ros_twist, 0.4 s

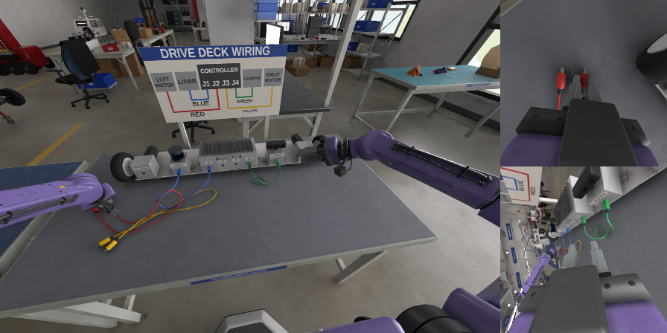R 565 -276 991, 52 69 -50, 0 -59 -81, 27. L 607 494 819, 42 34 -84, 63 -78 0, 14. Base. Camera 132 -13 1378, 72 -12 -68, -16 -99 0

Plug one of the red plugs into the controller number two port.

right_twist: {linear: {x: 0.000, y: 0.000, z: 0.000}, angular: {x: 0.00, y: 0.00, z: 0.00}}
right_gripper: {position: 0.027}
left_twist: {linear: {x: 0.012, y: -0.110, z: 0.131}, angular: {x: 0.00, y: 0.00, z: -0.20}}
left_gripper: {position: 0.000}
cmd_vel: {linear: {x: 0.000, y: 0.000}, angular: {z: 0.000}}
